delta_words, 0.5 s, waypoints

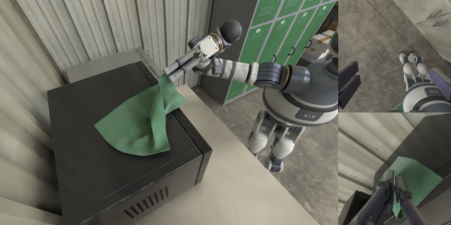R -3 315 403, -80 25 -54, -20 74 64, 2. L 749 390 163, 0 100 0, -96 0 28, 120. Camera 662, -2 77 63, 100 3 0

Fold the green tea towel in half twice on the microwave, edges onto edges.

R left 6 down 7 away 8 tipnear 6 cw 2 tipright 4 close 2 L right 0 tipaway 0
